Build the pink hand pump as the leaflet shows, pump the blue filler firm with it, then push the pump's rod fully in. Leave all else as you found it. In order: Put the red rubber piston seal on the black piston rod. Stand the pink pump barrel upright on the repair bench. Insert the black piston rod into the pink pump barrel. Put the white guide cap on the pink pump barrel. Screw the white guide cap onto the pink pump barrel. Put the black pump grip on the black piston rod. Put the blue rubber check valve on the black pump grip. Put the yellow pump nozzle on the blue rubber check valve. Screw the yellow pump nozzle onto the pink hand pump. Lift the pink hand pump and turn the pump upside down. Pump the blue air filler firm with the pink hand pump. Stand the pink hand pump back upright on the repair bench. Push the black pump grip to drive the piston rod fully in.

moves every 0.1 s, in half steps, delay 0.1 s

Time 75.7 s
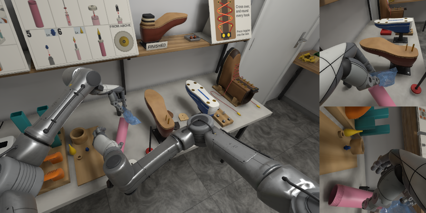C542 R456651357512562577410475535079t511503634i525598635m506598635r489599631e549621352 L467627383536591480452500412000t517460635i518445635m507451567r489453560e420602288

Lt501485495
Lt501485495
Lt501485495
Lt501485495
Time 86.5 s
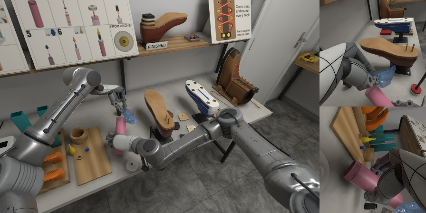C542 R463662367474562574404475488039t514522634i525576635m507579635r489579632e581618361 L467627383536591480452500412000t517460635i518445635m507451567r489453560e420602288

Rt503531491 Lt501485495
Rt503532491 Lt501485495
Rt503531491 Lt501485495
Rt503531491 Lt501485495
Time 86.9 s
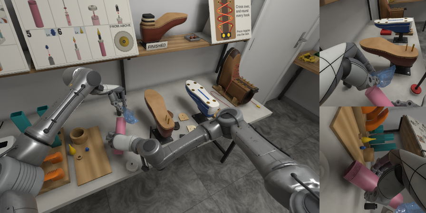C542 R463662367474562574404475488039t514522634i525576635m507579635r489579632e581618361 L467627383536591480452500412000t517460635i518445635m507451567r489453560e420602288

Rt503531491 Lt501485495
Rt503531491 Lt501485495
Rt503531491 Lt501485495
Rt503531491 Lt501485495
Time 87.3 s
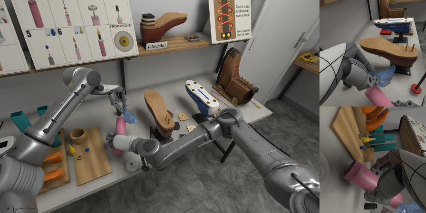C542 R463662367474562574404475488039t514522634i525576635m507579635r489579632e581618361 L467627383536591480452500412000t517460635i518445635m507451567r489453560e420602288

Rt503531491 Lt501485495
Rt503531491 Lt501485495
Rt503531491 Lt501485495
Rt503531491 Lt501485495
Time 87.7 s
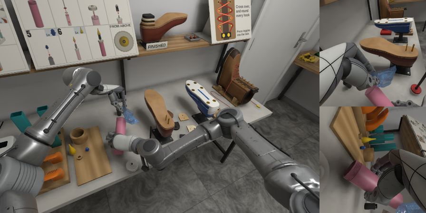C542 R463662367474562574404475488039t514522634i525576635m507579635r489579632e581618361 L467627383536591480452500412000t517460635i518445635m507451567r489453560e420602288

Rt503531491 Lt501485495
Rt503531491 Lt501485495
Rt503531491i498483495 Lt501485495
Rt503531491 Lt501485495
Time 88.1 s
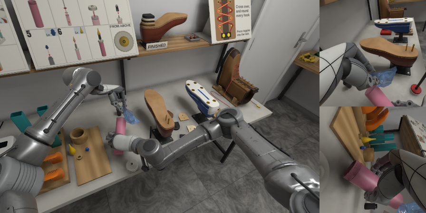C542 R463662367474562574404475488039t514522634i525576635m507579635r489579632e581618361 L467627383536591480452500412000t517460635i518445635m507451567r489453560e420602288

Rt503531491 Lt501485495
Rt503531491 Lt501485495
Rt503531491 Lt501485495
Rt503532491 Lt501485495
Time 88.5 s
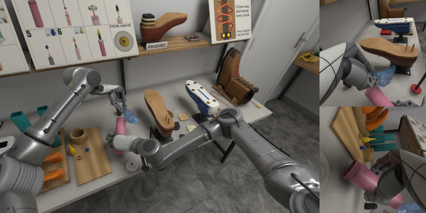C542 R463662367474562574404475488039t514522634i525576635m507578635r489579632e581618361 L467627383536591480452500412000t517460635i518445635m507451567r489453560e420602288

Rt503532491 Lt501485495
Rt503531491 Lt501485495
Rt503532491m499491497 Lt501485495
Rt503532491 Lt501485495
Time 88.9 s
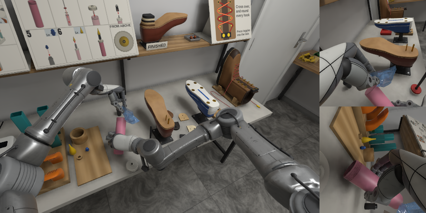C542 R463662367474562574404475488039t514522634i525576635m507578635r489579632e581618361 L467627383536591480452500412000t517460635i518445635m507451567r489453560e420602288

R499498497t503532491 Lt501485495
R496496498t503532491 Lt501485495
R495494497t503532491 Lt501485495
R492494498t503532491 Lt501485495
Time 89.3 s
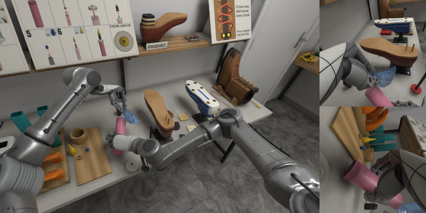C542 R462662367474562574404475488039t514522634i525576635m506578635r489579632e580618361 L467627383536591480452500412000t517460635i518445635m507451567r489453560e420602288

R490492498t503532491 Lt501485495
R488492497t503532491 Lt501485495
R488492497t503532491 Lt501485495
R490494498t503532491 Lt501485495
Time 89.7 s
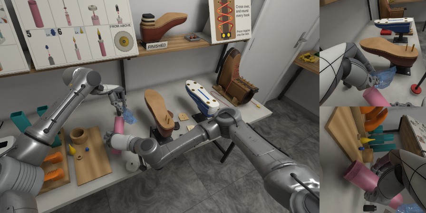C542 R460661367474562574404475488039t514522634i525576635m506578635r489579632e578618361 L467627383536591480452500412000t517460635i518445635m507451567r489453560e420602288

R490492498t503532491 Lt501485495
R489492499t503532491 Lt501485495
R489492499t503532491 Lt501485495
R490494498t503532491 Lt501485495
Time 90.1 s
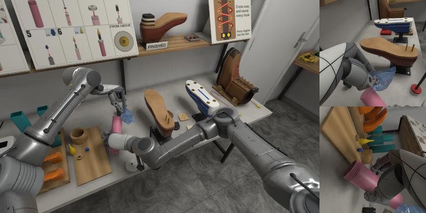C542 R458660367474562574404475488039t514522634i525576635m506578635r489579632e576617361 L467627383536591480452500412000t517460635i518445635m507451567r489453560e420602288

R490494498t503532491 Lt501485495
R490494498t503532491m500492498 Lt501485495
R490494498t503532491r501494498 Lt501485495
R490494498t503532491 Lt501485495
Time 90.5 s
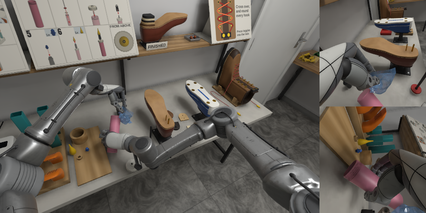C542 R455659367474562574404475488039t514522634i525576635m506578635r489579632e574617361 L467627383535591480452500412000t517460635i518445635m507451567r489453560e420602288

R490494498t503532491 Lt501485495
R490494498501498498500t503532491r500495499 Lt501485495
R488494497t503532491r500496499 Lt501485495
R488496497t503532491 Lt501485495
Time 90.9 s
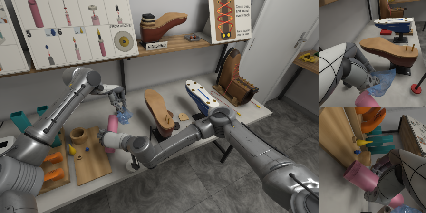C542 R453658367474562574404475488039t514521634i525576635m506578635r490578631e572616361 L467627383535591480452500412000t517460635i518445635m507451567r489453560e420602288

R490496498t503532491 Lt501485495
R489496499t503532491 Lt501485495
R489494499t503532491 Lt501485495
R490494498t503532491 Lt501485495
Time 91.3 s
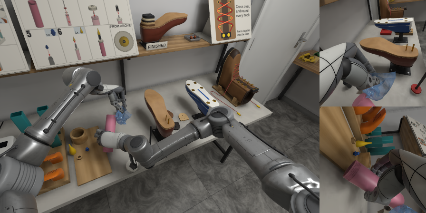C542 R450658367474562574404475487039t514521634i525576635m506578635r489579631e569616360 L467627383535591480452500412000t517460635i518445635m507451567r489453560e420602288

R490494498t503532491 Lt501485495
R490496498t503532491 Lt501485495
R492496498t503532491 Lt501485495
Rt503532491 Lt501485495
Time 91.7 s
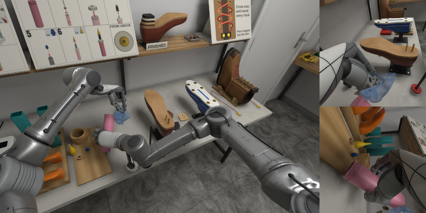C542 R448657366474562574404475487039t514521634i525576635m506578635r489578631e568616360 L467627383535591480452500412000t517460635i518445635m507451567r489453560e420602288

Rt503532491 Lt501485495
Rt503532491 Lt501485495
Rt503532491 Lt501485495
Rt503532491 Lt501485495
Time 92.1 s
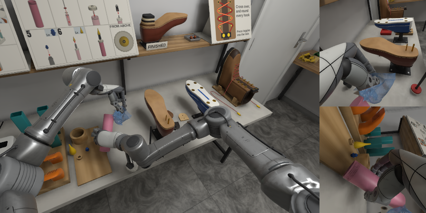C542 R448657366474562574404475487039t514521634i525576635m506578635r489578631e567616360 L467627383535591480452500412000t517460635i518445635m507451567r489453560e420602288

Rt503532491 Lt501485495
Rt502532491 Lt501485495
Rt502532491 Lt501485495
Rt502532491 Lt501485495
